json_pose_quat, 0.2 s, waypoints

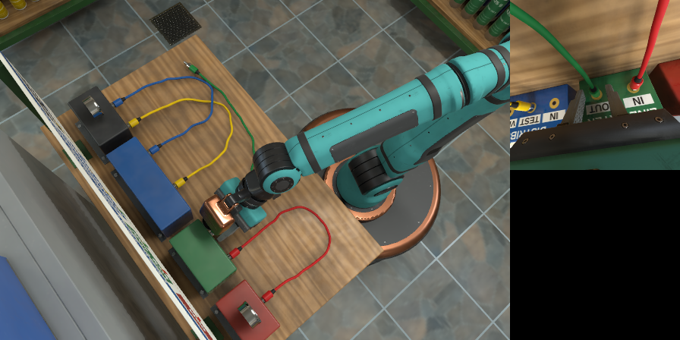R 570 -205 48, 66 -12 -74, 17 99 -1, 38. Camera 694 -75 990, -29 -16 -94, -67 74 8
{"arm": {"position": [0.570, -0.205, 0.048], "rotation": [0.358, 0.078, 0.930, -0.033], "gripper": 0.038}}

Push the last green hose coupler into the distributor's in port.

{"arm": {"position": [0.564, -0.206, 0.053], "rotation": [0.361, 0.078, 0.929, -0.030]}}
